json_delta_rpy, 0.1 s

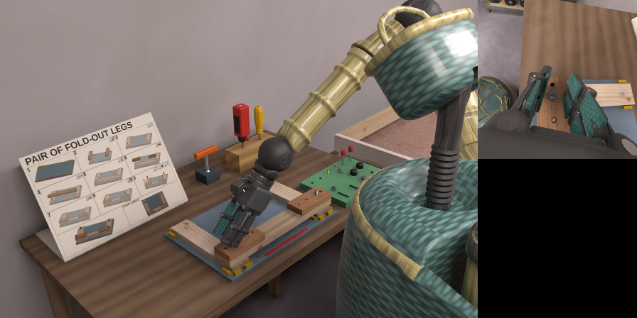R 520 153 108, 5 61 -79, 100 -7 0, 31. Camera -418 644 862, 77 -44 -46, -52 -85 -5

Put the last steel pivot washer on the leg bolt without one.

{"arm": {"position": {"x": -1.8, "y": -13.0, "z": 5.2}, "rotation": {"roll": -0.5, "pitch": 0.2, "yaw": 0.0}}}
